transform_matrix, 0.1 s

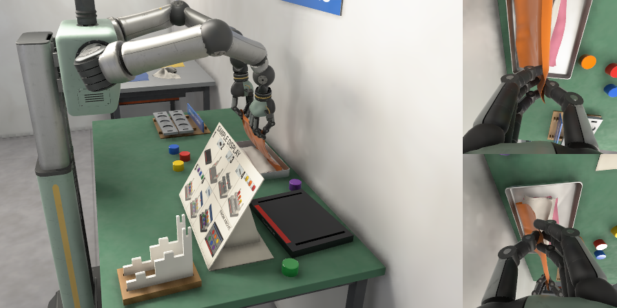R 628 -123 998, 7 17 -98, -100 0 -7, 0, tips 0 -6 146, 23 -1 145, 0 10 149, -23 -1 145. L 623 76 997, 8 -6 -100, -100 0 -8, 0, tips 0 7 145, 23 1 146, 0 -8 149, -23 3 145. Base. Camera 85 -1527 1617, 26 87 -43, 96 -29 1
right matrix: 0.013 -0.997 0.071 0.628 -0.985 0.000 0.171 -0.123 -0.171 -0.072 -0.983 0.998; gripper: 0.000; thumb: 0.000 -0.006 0.146; index: 0.023 -0.001 0.145; middle: 0.000 0.010 0.149; ring: -0.023 -0.001 0.145
left matrix: -0.001 -0.997 0.077 0.623 -0.998 -0.003 -0.057 0.076 0.057 -0.077 -0.995 0.997; gripper: 0.000; thumb: 0.000 0.007 0.145; index: 0.023 0.001 0.146; middle: 0.000 -0.008 0.149; ring: -0.023 0.003 0.145
base: 0.000 0.000 0.000

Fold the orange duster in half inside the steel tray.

right matrix: 0.009 -0.998 0.058 0.615 -0.985 0.001 0.171 -0.124 -0.171 -0.059 -0.984 0.985; thumb: 0.000 0.003 0.142; middle: 0.000 0.001 0.145; ring: -0.023 -0.001 0.146
left matrix: -0.001 -0.998 0.069 0.611 -0.998 -0.003 -0.055 0.078 0.055 -0.069 -0.996 0.985; gripper: 0.001; thumb: 0.000 0.001 0.141; index: 0.023 0.002 0.145; middle: 0.000 0.001 0.145; ring: -0.023 0.003 0.146
